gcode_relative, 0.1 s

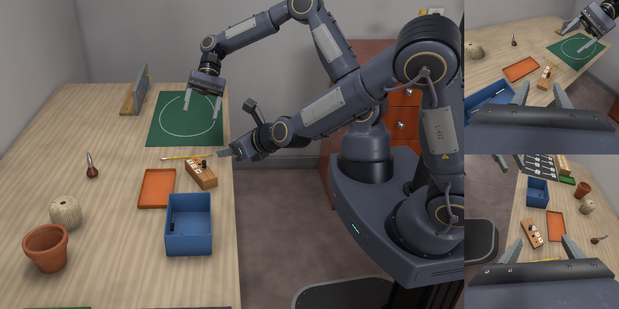R 513 -361 175, 31 71 -63, 94 -14 31, 81. L 471 -122 188, 48 -69 -54, -80 -59 4, 49. Camera 644 754 746, -17 -82 -54, -98 20 1

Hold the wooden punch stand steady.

T1 G91 G1 X8.2 Y4.5 Z-11.4 A-2.1 B1.9 C2.7 S81.0
T2 G91 G1 X1.6 Y-17.7 Z-8.0 A2.2 B1.2 C0.8 S45.9
